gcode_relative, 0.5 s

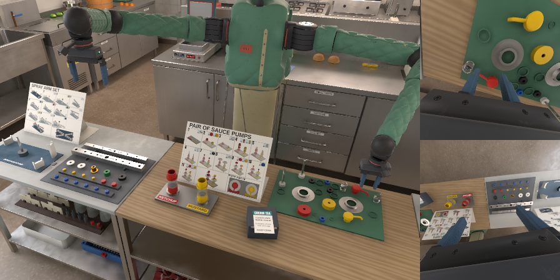R 863 -515 586, 0 0 -100, 0 -100 0, 110. L 627 593 113, 0 0 -100, 0 -100 0, 44. Base. Camera 1820 171 1044, -81 -20 -55, -24 97 0

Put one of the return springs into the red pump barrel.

T1 G91 G1 X0.2 Y0.9 Z0.2
T2 G91 G1 X-21.7 Y57.0 Z-31.8 A-0.1 B0.0 C-0.1 S44.1
